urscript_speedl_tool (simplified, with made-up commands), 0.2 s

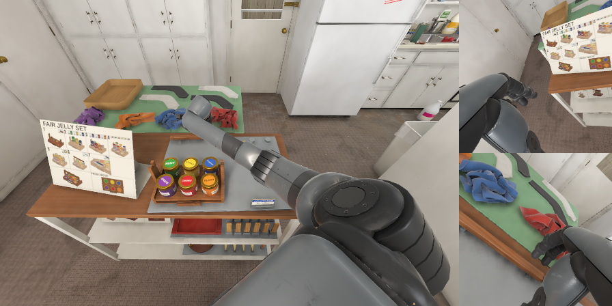R -126 542 672, 1 100 -1, -2 1 100, 71, tips 16 3 123, 28 90 124, 6 91 124, -13 40 66. L -554 247 -20, 0 100 0, 57 0 -82, 96, tips 17 13 122, 29 -106 123, 6 -107 125, -18 -107 121. Base. Head -35 46. Camera 691, 0 72 69, 100 0 0

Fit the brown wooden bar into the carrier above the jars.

right: speedl(in_tool([0.000, 0.000, 0.000, 0.00, 0.00, 0.00]), a=5)
right: rq_move(64)
right: set_thumb([0.000, 0.000, 0.000])
right: set_index([0.000, 0.000, 0.000])
right: set_middle([0.000, 0.000, 0.000])
right: set_ring([0.000, 0.000, 0.000])
left: speedl(in_tool([0.000, 0.000, 0.000, 0.00, 0.00, 0.00]), a=5)
left: rq_move(0)
left: set_thumb([0.000, 0.000, 0.000])
left: set_index([0.000, 0.000, 0.000])
left: set_middle([0.000, 0.000, 0.000])
left: set_ring([0.000, 0.000, 0.000])
set_base([0.259, 0.000, -0.01])
set_head([0.00, 0.00])
